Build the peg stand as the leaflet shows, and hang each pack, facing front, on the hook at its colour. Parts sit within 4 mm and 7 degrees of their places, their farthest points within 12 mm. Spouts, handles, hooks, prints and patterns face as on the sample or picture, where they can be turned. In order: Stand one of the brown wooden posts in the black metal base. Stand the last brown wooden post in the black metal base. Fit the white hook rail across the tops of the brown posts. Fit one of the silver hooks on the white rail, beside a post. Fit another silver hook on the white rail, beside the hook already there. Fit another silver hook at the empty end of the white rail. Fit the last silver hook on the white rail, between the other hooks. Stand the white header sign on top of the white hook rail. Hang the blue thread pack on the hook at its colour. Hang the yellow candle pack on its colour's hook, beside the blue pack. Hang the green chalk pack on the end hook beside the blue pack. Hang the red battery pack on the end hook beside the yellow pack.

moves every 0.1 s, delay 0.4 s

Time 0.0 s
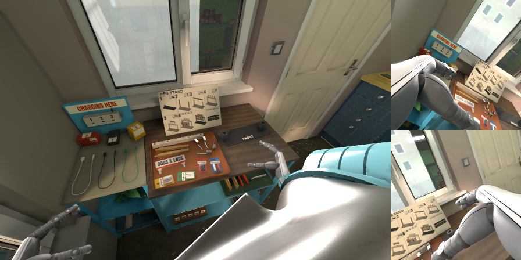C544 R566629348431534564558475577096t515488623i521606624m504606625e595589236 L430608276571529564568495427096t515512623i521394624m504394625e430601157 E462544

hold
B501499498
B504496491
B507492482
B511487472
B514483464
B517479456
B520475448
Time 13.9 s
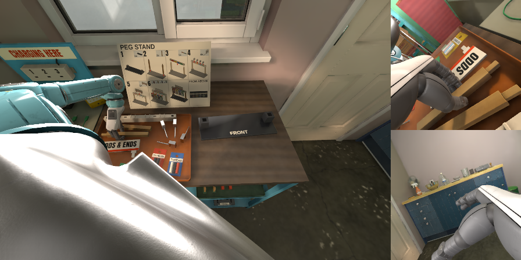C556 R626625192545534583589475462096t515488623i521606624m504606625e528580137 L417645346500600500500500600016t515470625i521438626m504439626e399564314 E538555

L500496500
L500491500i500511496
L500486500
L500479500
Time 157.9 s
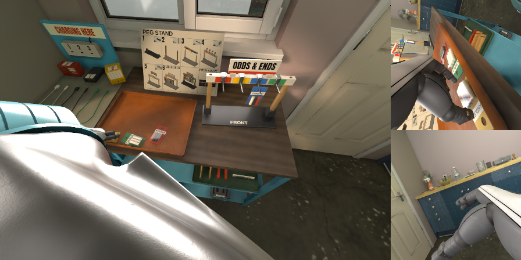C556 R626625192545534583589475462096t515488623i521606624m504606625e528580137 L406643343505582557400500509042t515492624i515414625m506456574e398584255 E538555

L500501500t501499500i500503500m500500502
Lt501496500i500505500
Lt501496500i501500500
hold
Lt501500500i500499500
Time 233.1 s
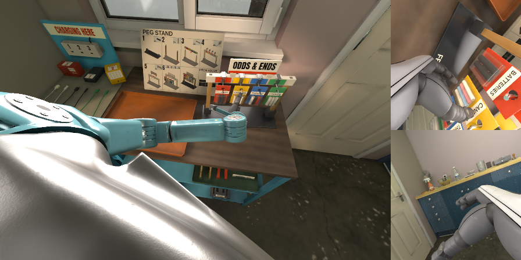C556 R626625192545534583589475462096t515488623i521606624m504606625e528579137 L545613363537492593498400492038t515490624i515417625m506457574e460597314 E538555

L488482472
L487482473
L488483477500499500500
L490487482
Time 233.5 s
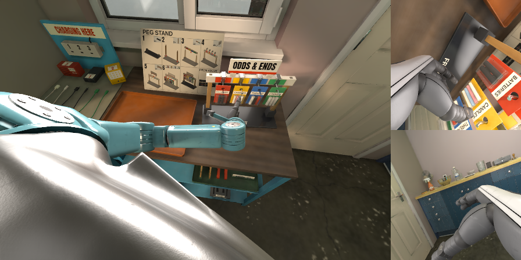C556 R626625192545534583589475462096t515488623i521606624m504606625e528579137 L542612355537492593498400492038t515490624i515417625m506457574e458599312 E538555

L495493489
hold
L500500500
hold
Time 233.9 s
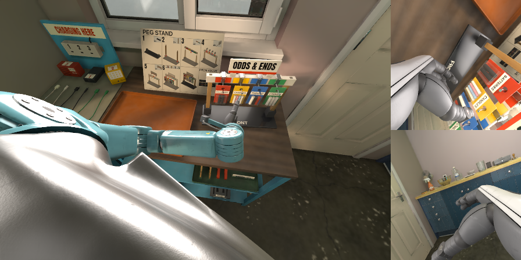C556 R626625192545534583589475462096t515488623i521606624m504606625e528579137 L538605345537492593498400492038t515490624i515417625m506457574e456600310 E538555

hold
hold
hold
hold
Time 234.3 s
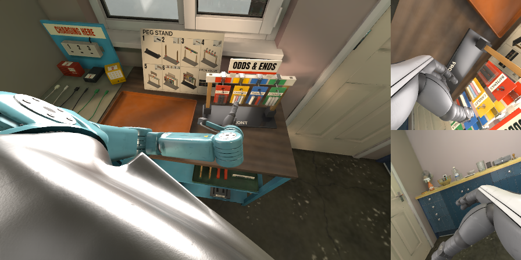C556 R626625192545534583589475462096t515488623i521606624m504606625e528579137 L536603341536492593498400492038t515490624i515417625m506457574e456601309 E538555

hold
hold
hold
hold
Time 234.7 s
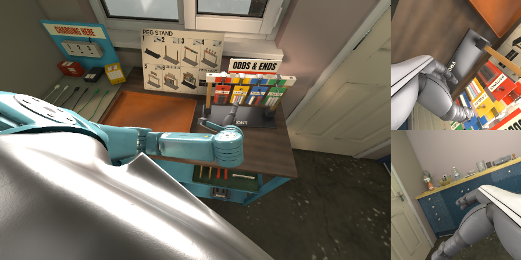C556 R626625192545534583589475462096t515488623i521606624m504606625e528579137 L536603341536492593498400492038t515490624i515417625m506457574e456601309 E538555

hold
hold
hold
hold
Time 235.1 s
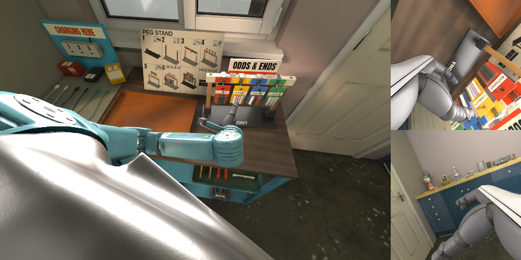C556 R626625192545534583589475462096t515488623i521606624m504606625e528579137 L536603341536492593498400492038t515490624i515417625m506457574e456601309 E538555

done
